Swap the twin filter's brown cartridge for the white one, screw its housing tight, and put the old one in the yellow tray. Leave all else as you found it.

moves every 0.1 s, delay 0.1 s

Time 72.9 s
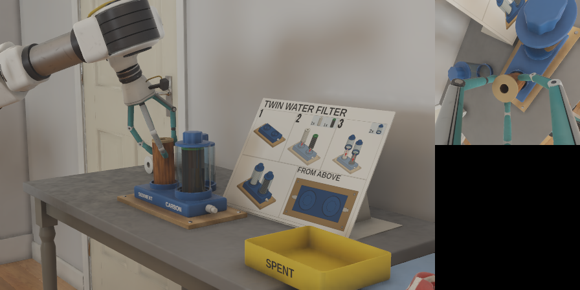C509 R465569682535591524426542448053t500469699i529517699m471517699e456491578

R499499500500500500500t500530490i459477483m541476483
Rt500529491m542476483
hold
hold
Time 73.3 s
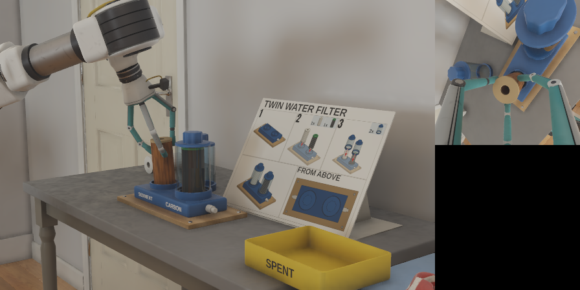C509 R465568682534591524426542448050t500472697i528516699m471517699e456491578

R499486501
R499470501e495493493
R499449501502500497500e491488490
R498435500504500494500t500528491i458478483e487484486
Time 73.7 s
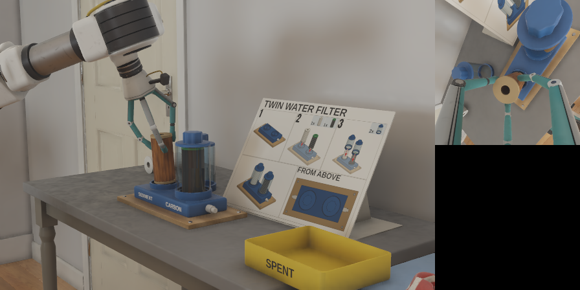C509 R465564682534591524426542448049t500473697i528516699m471517699e456490578

R496427499507500489500
R496424497510500486500e488497480
R499424492511501484500e489504477
R504428484511503484500e492514475
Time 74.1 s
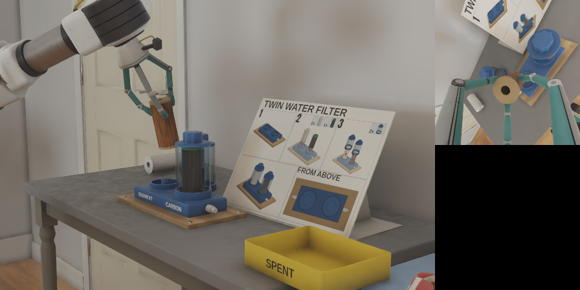C509 R466540682544584532431555452049t500473697i528517699m471517699e452485574

R514441469509507488500
R524456455506510493500
R532474444503513498500t500527492i458479483m543477482
R537487439500515501500
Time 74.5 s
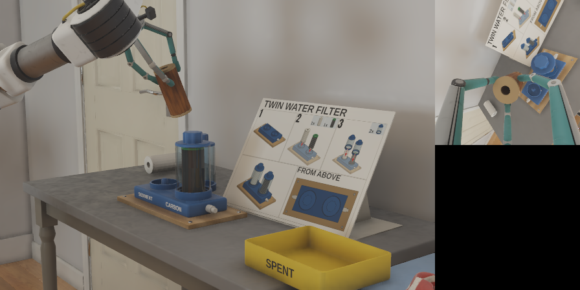C509 R473520670558574535435567464049t500473697i528517699m471517699e447493562

R538496437499516503500
R539499436498516504500
R538500435498516504500
R538500435498516503500
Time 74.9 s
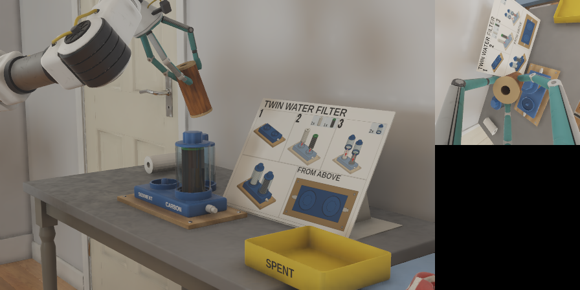C509 R485520651559576525428564474049t500473697i528517699m471517699e444502555

R538501436499516503500i457480483
R539501436499516502500
R539501436498516501500
R539500436498516501500
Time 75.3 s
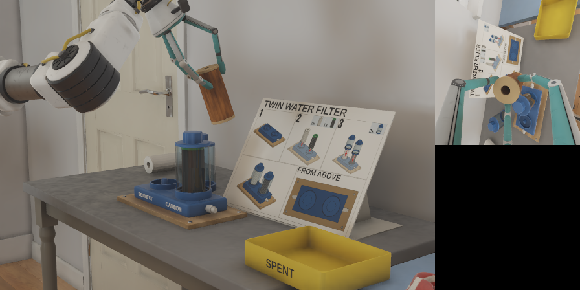C509 R498521628560579514422561487049t500473697i528517699m471517699e440512548

R538500436498516500500
R538500436499516500500m544478483
R538501435498517499500
R539501435498517499500
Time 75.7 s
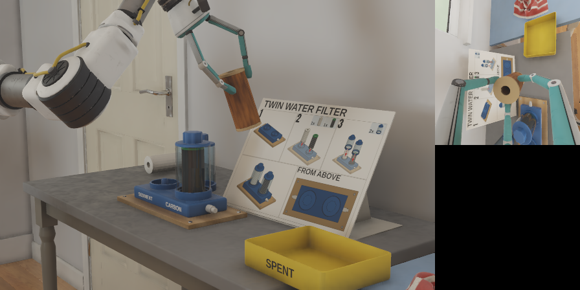C509 R512521607560580502420560500049t500473697i528517699m471517699e437519544

R539502436498516499500
R539504436499516499500
R538511437499515500500t500526493i456480483m544478482
R537518439500514501500e495508497
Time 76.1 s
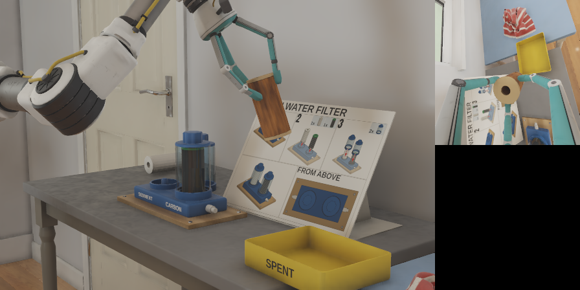C509 R525523584559580490421560514049t500473697i528517699m471518699e434521542

R535529443501513504500e496508498
R533539447502511506500e498506499
R529549454502509509500e499505500
R524557461503506511500e502502502
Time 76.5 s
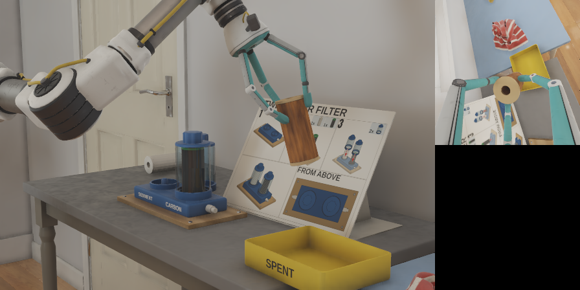C509 R538536563551584483420554527049t500473698i528518699m471518699e433524542

R519563469504504513500i456480482m544479482
R515564476505502514500
R510555483504501512500
R506541488504501510500
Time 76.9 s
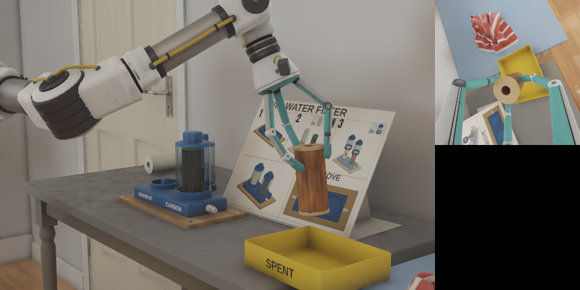C509 R543555555539591486415541532049t500474698i528518699m471518699e434523542

R502523494t500524493
hold
R498502500
hold
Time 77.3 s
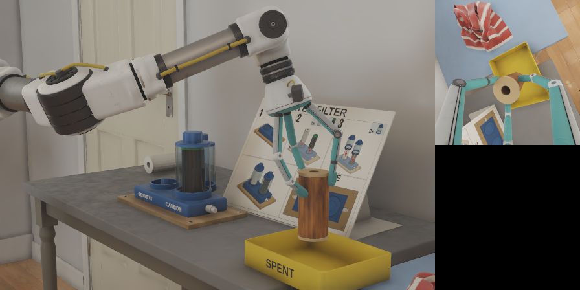C509 R544564553532594488412534533049t500474698i528518699m471518699e436522544

hold
hold
R498507500
R499517500
R499528499500499501500
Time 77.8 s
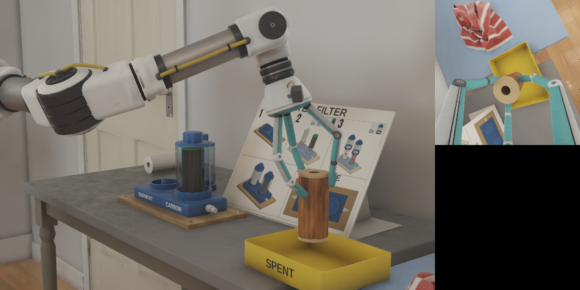C509 R544565553532594488412534533049t500474698i528518699m471518699e436523543

R500531499
R499528499
R498521500t500523494i455481482m545480482
R498515500
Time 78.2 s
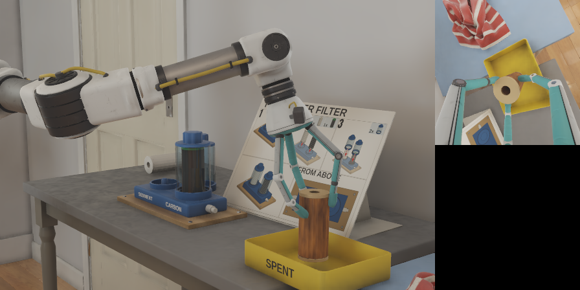C509 R544575552531594488412533533049t500474698i528518699m471518699e434524542

R498510500
R498506501
hold
Ri456482483
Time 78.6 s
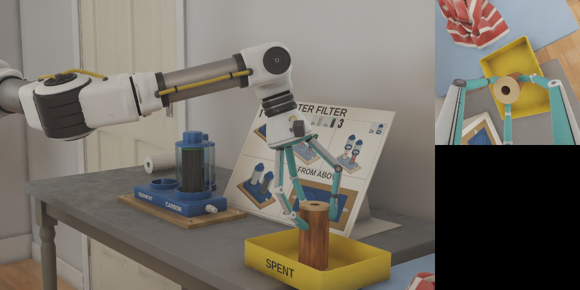C509 R544579552531594488412534533050t500473698i528518699m471518699e434524542

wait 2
Rt500511497i477490493m524490493
Rt500499500i500500501m500500501
Ri501500500m499500500
Rt500499500i501501500m499501500
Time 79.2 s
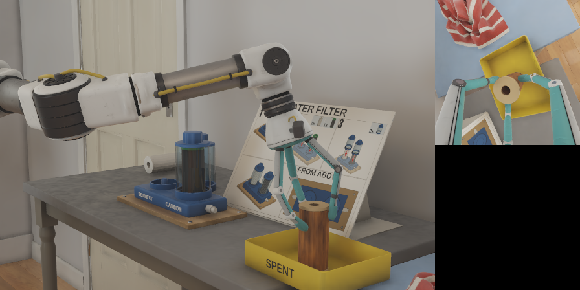C509 R544579553532594488412534533051t500472698i529518699m471518699e434524542

Rt500499500i501501500m499501500
Rt500498500i501502500m498501500
Rt500488501i507504500m492504500
R498498500m493503500
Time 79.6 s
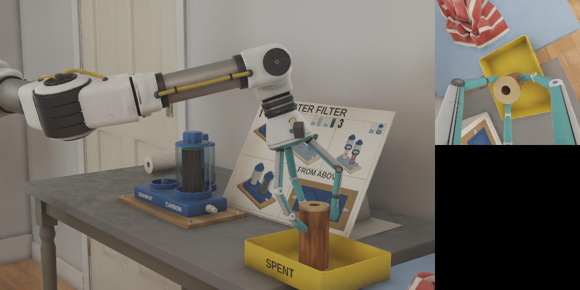C509 R544579553531594488412533533057t500469698i531520699m468520699e434524542

Rt500491501i505501500m496501500
Ri501499500m500499500
Rm501499500
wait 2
R496484501t500494500i505503500m495503500
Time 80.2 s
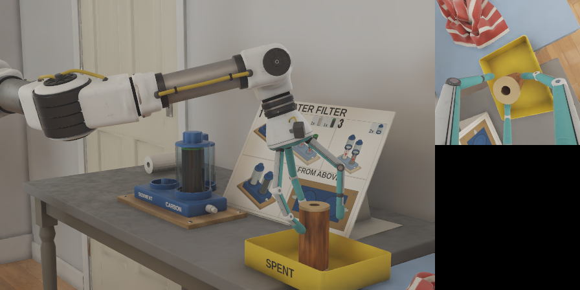C509 R544579552531594488412534533072t500458699i537521699m463521699e434524542

R494468503t500488500i510506500m491506500
R491447507t500488500m490506500
R489434512t500493500
R488425518
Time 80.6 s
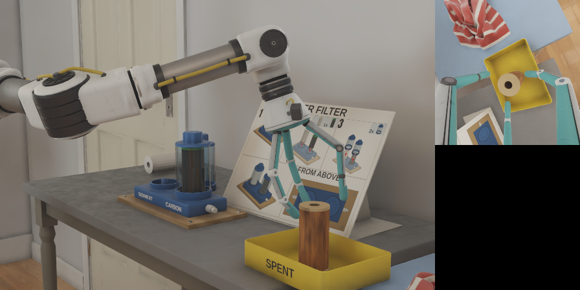C509 R543569553532594488412534533094t500446699i546527699m454527699e434524542

R487424524499499500500
R484429535499496501500
R481439546498491502500
R477457559497485502500
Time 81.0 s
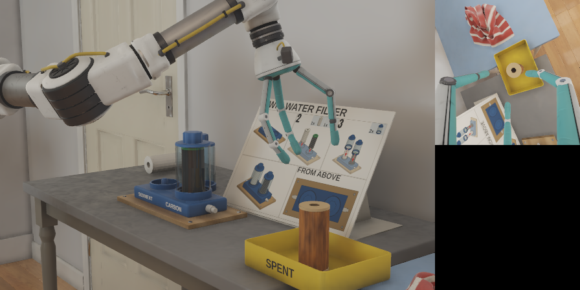C509 R539545562532594489411534530096t500445699i547527699m452528699e438518546

R473474567496480503500
R470488572495477503500e507491509
R470495574495475503500
R469499575495474503500
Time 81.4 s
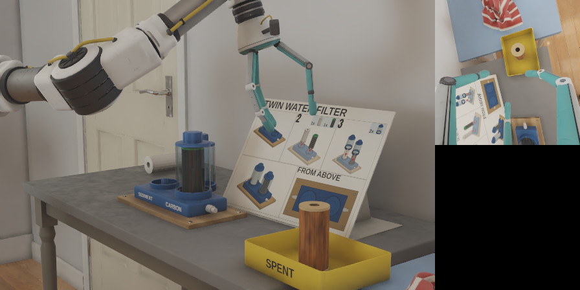C509 R531537584532594491406533508096t500445699i547527699m452528699e442514549

R469501576495474503500
R470500576496474502500
R470500576496474502500e511484518
R469500575496474502500e512479520
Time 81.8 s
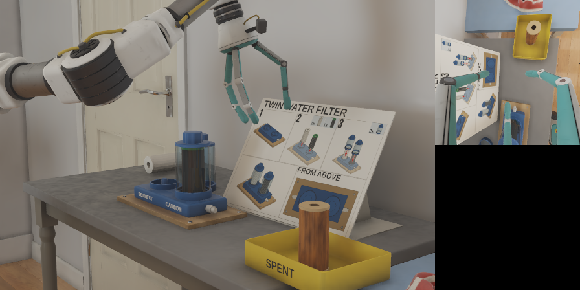C509 R522537609532595495407530478096t500445699i547527699m452528699e445511554

R469499575496474502500e513477523
R469500575496474501500e514478526
R470500576496474501500
R469500575496474500500
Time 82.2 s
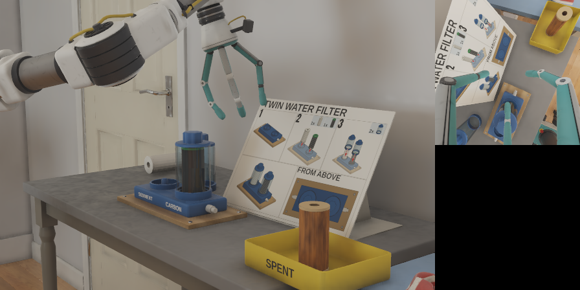C509 R512538634531595499417526451096t500445699i547527699m452528699e450503562

R469500576496473500500
R469500576496473500500
R469500576496473500500e515481543
R470500575496474500500e514481547
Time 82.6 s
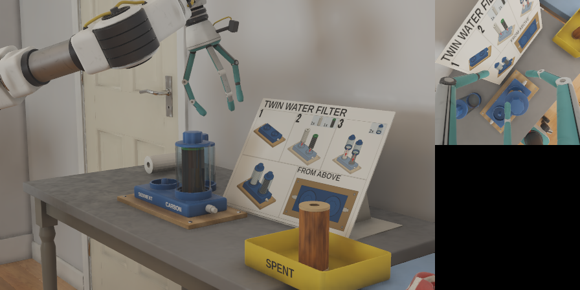C509 R503538659531595503436523427096t500445699i547527699m452528699e456496574

R470500575496474499500e512481550
R470500575496474499500
R469500576496474498500
R469501575496474498500
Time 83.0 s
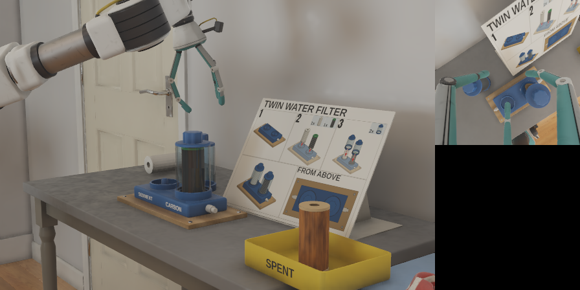C509 R494538684530595506460519410096t500445699i547527699m452528699e460489591

R469500576497474498500
R469500575496474498500e501490560
R470500575496474497500e498492561
R470500575496474497500e495494562
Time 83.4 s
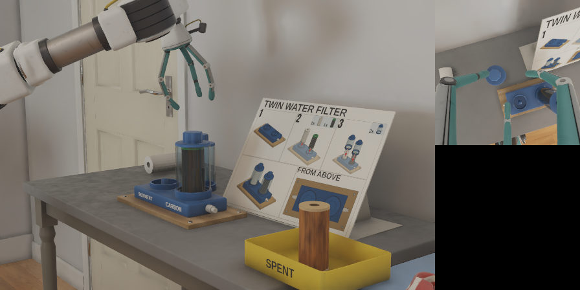C509 R484539710530595510489514402096t500445699i547527699m452528699e462485612

R470500576497474496500e492496563
R470500576497474496500e489499565
R469501575497474496500e485499564
R469504575496474496500
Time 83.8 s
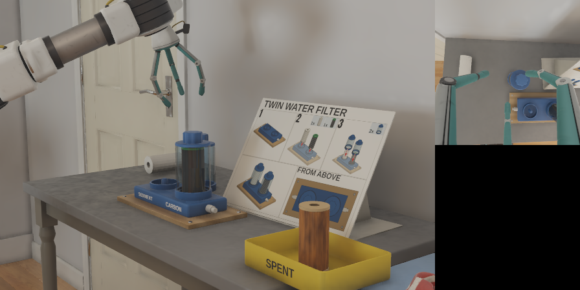C509 R474539738529594515522509403096t500445699i547527699m452528699e458482639

R470508574496475496500
R471518572497477496500
R472528568498479496500
R475543560499483496500
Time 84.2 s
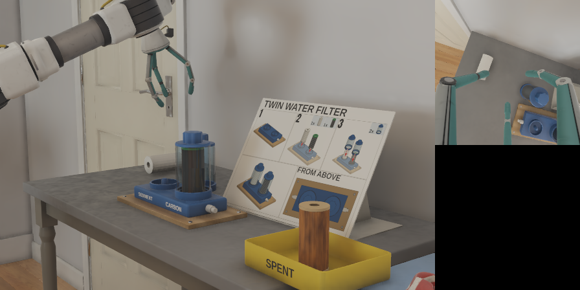C509 R466543759529594518545503411096t500445699i547527699m452528699e453483656

R479554551499487497500
R483563540500492497500
R487566530500495498500
R490559521
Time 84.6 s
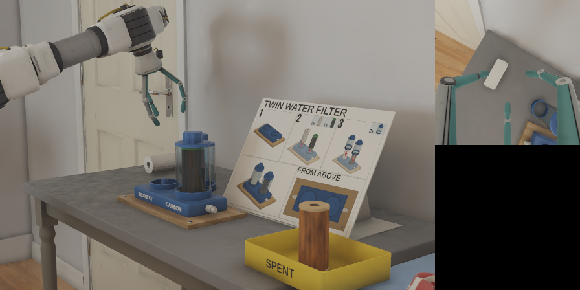C509 R460561776529594520557500418096t500445699i547527699m452528699e447492671

R493546514
R495528507
hold
R498503501
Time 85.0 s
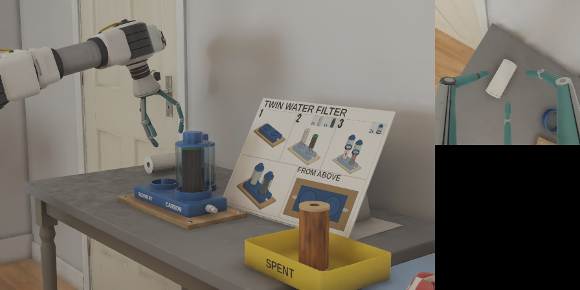C509 R458576781529593520558500418096t500445699i547527699m452528699e445501677

hold
hold
hold
R499512499500501500500
R499526499500502500500
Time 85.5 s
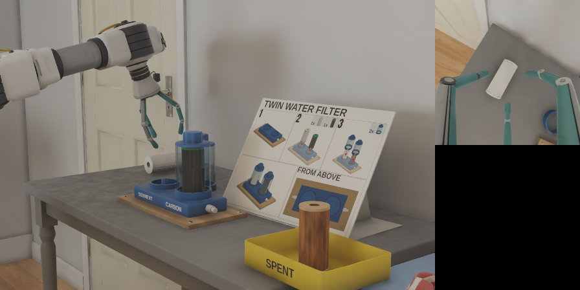C509 R458576781529593521558500419096t500445699i547527699m452528699e445502677

R500539499
R500543500
R499541499
R498535499
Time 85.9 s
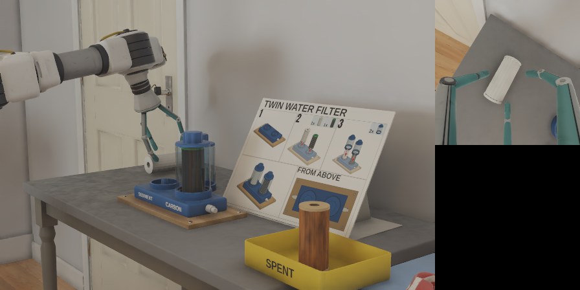C509 R458589781529593520557500418096t500445699i547527699m452528699e446507678

R498523499
R499511500
hold
hold
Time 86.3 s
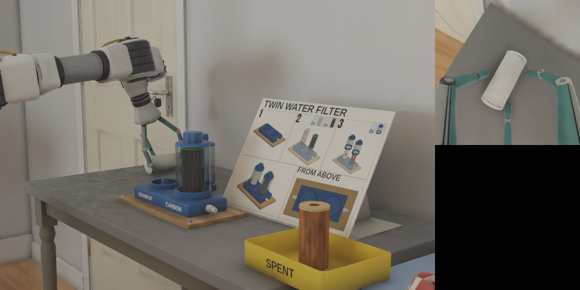C509 R458596781529593520557500418096t500445699i547527699m452528699e446512679

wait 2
Rt500505500i495497500m504497500
hold
Rt500505500m504497500
Rt500505500i496498500m505498500
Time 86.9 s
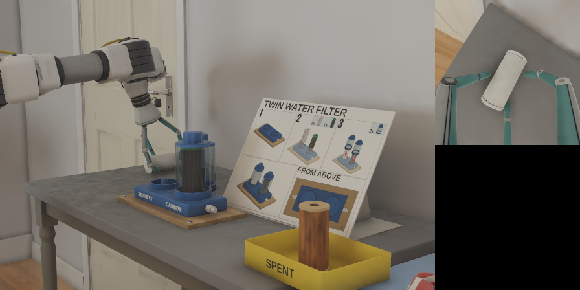C509 R458596781529593520557500418089t500449699i543525699m455526699e446512679

Rt500505500i496498500m505498500
Rt500505500i496498500m504498500
Rt500505500i496497500m504497500
Rt500505500i496497500m504497500
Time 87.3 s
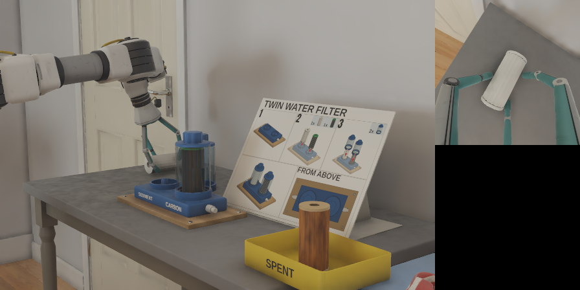C509 R458596781529593520557500418078t500455699i539523699m460523699e446512679

Rt500505500i496498500m504497500
Rt500500501i500500501m504498500
Rt500506499i492495499m508495499
Rt500520496i476485495m524486495
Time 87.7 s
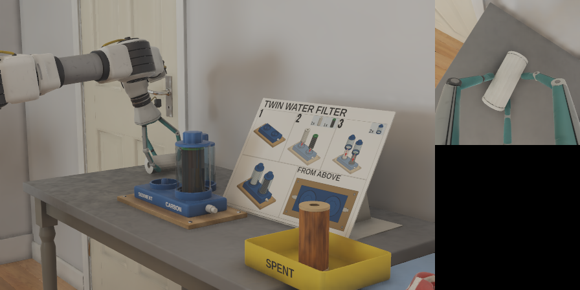C509 R458596781529593520557500418071t500458700i537522700m464521699e446512679

Rt500533491i462477487m536478488
Rt500536490i464475487m535476487
Rt500537490i477474490m523475490
Rt500534491i491472494m513473492
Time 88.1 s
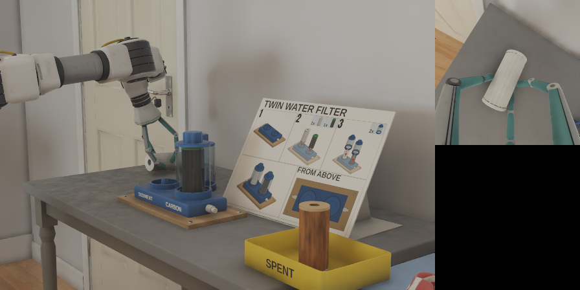C509 R458596781530593520557500418048t500460699i515520695m483520696e446512678

Ri492471494m512472492
Ri493471494m511471493
Ri495471494m509472493
Ri496472494m508473493
R498497500i497472495m506473494
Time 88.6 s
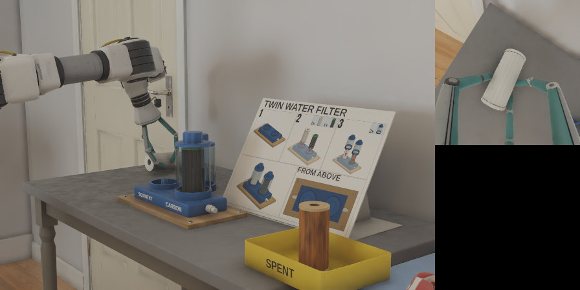C509 R458596781530593520556500417047t500457699i516517696m483517697e446512678

R498488500t500538491i498472495m505473494
R498475500i500472495m504472493
R499458500i500471495m503472494
R499447499i501472495m502472494
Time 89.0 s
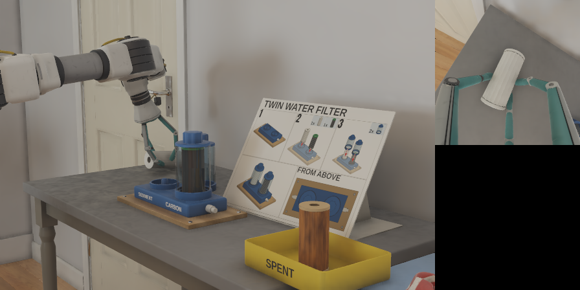C509 R458594781529593520557500418048t500456699i517516696m482516697e446510678

R499448500
R499459499
R498475500
hold
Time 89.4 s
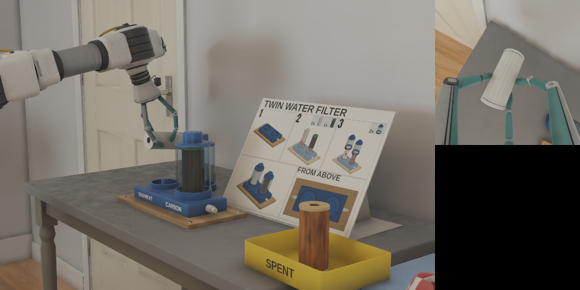C509 R458578780529593520557500418048t500455699i518515696m482515697e446503677

R498495500
hold
hold
Rt500539490m501472494
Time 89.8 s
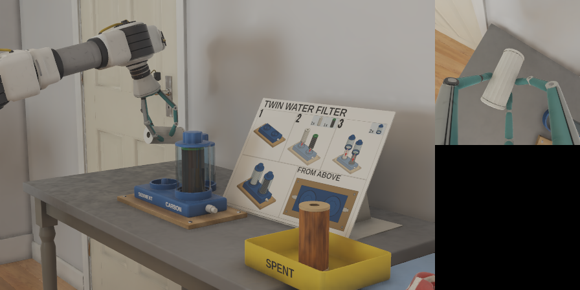C509 R458575781529593520557500418048t500455699i518515696m482515697e445501677

R499498498500499499500
R499496487496492495500e504492491
R500493472492482489500e509484483
R500489454485470483500e513474472
R500487439479461478500
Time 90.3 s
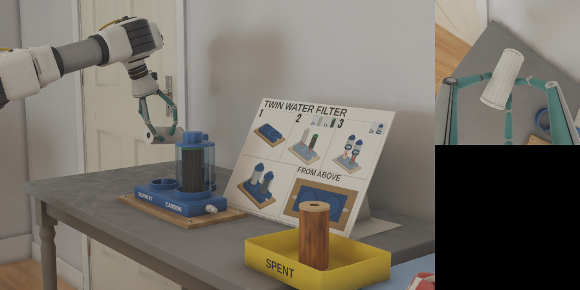C509 R459574776534592519565492425048t500454698i517514696m482514697e447499675

R500486430473455475500
R500485426469453474500
R500485424466454474500
R500485424463455475500
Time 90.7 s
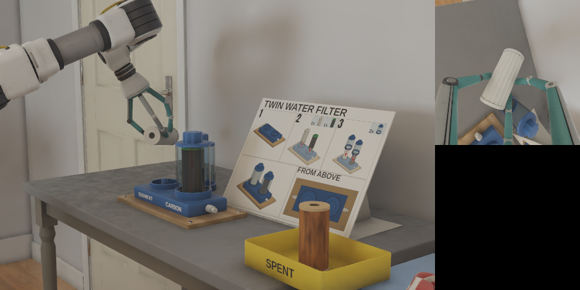C509 R460570753551585515585455472048t500454698i517514696m482514697e451487662

R501486424460457476500
R501486424458459476500e493464471
R502486424455461477500e490464474
R501485424453463478500e487464476
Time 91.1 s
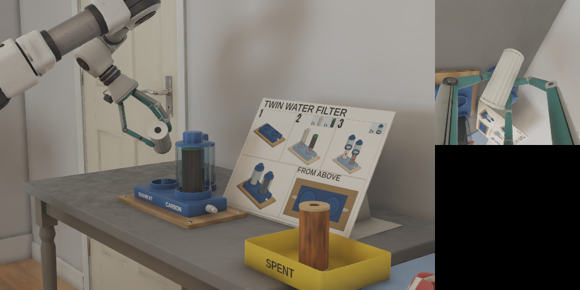C509 R462564724569572509562435544048t500454698i518514696m482514697e450472648

R502485424451465479500
R502487424450468479500
R502492426449471480500
R502500432452475482500
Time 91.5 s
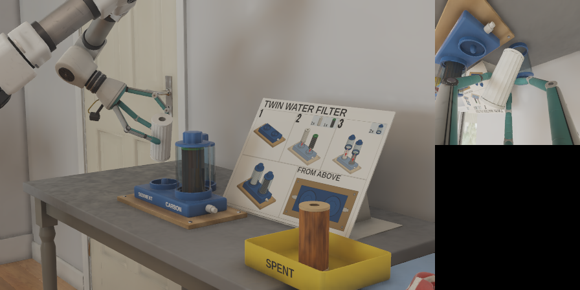C509 R464560702581558504527457586048t500454698i518514696m482514697e446464643

R501511451464482487500
R500519471478490492500
R499517488489496496500
R498510496
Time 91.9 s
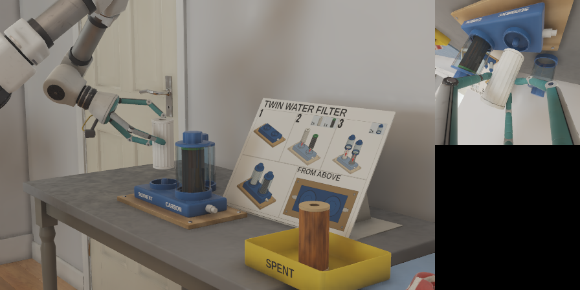C509 R465563686588547501504491600048t500454698i518514696m482514697e443461644

hold
hold
R499499500500501500500
hold
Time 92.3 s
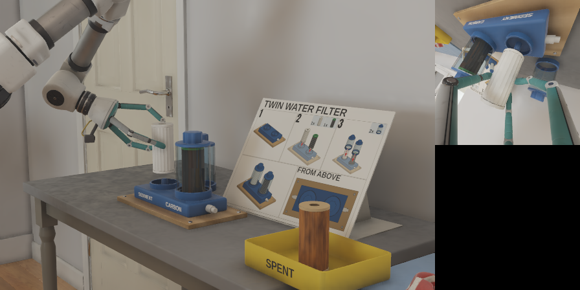C509 R465564686589546500503494600048t500454698i518514696m482514697e443462648

hold
R499504501500500501500
R500510502
R500514502
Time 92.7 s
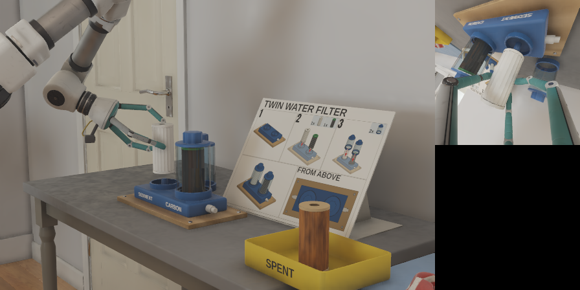C509 R465565686588547499504494600048t500454698i518514696m482514697e443463648

R500515501
R499514501
R498514500
R498514500
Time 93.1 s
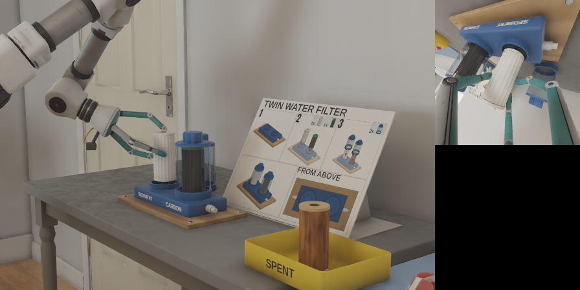C509 R466570686588547499504494600048t500454698i518514696m482514697e444466651

R498513500t500541490i501474496m501474495
hold
R499504500
hold
